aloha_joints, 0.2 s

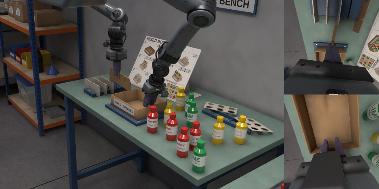R joints 64 24 -125 89 -25 -13 57, 344 -58 68, -1 34 -94, 100 0 -1, 24. L joints 54 44 -94 105 -66 -32 48, 344 206 148, 1 0 -100, 99 -11 1, 2. Torso joints 670. Base. Camera -601 -1205 704, 58 73 -37, 79 -61 3
[0.943, 0.774, -1.636, 1.830, -1.153, -0.555, 0.838, 0.02, 1.112, 0.419, -2.185, 1.554, -0.439, -0.224, 1.000, 0.25, 0.670, 0.000, 0.000, 0.000]

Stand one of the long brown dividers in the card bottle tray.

[0.926, 0.661, -1.649, 1.839, -1.204, -0.613, 0.935, 0.00, 1.114, 0.414, -2.192, 1.552, -0.433, -0.224, 1.005, 0.25, 0.669, 0.000, 0.000, 0.000]
